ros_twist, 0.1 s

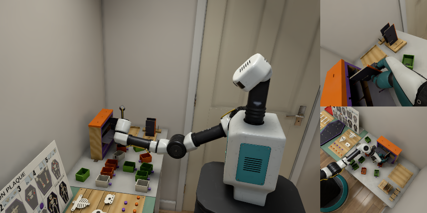R 728 -338 145, 85 -28 -44, -45 -82 -35, 0, tips 12 49 121, 25 56 126, 8 66 130, -10 43 56, -22 42 51. Base. Camera 134 800 831, 25 -89 -39, -96 -29 5

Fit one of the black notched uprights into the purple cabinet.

twist: {linear: {x: 0.003, y: -0.008, z: 0.005}, angular: {x: 0.33, y: 0.00, z: -0.06}}
gripper: {position: 0.000}
thumb: {thumb_x: 0.000, thumb_y: 0.000, thumb_z: 0.000}
index: {index_x: 0.000, index_y: 0.000, index_z: 0.000}
middle: {middle_x: 0.000, middle_y: 0.000, middle_z: 0.000}
ring: {ring_x: 0.000, ring_y: 0.000, ring_z: 0.000}
little: {little_x: 0.000, little_y: 0.000, little_z: 0.000}
cmd_vel: {linear: {x: 0.000, y: 0.000}, angular: {z: 0.00}}
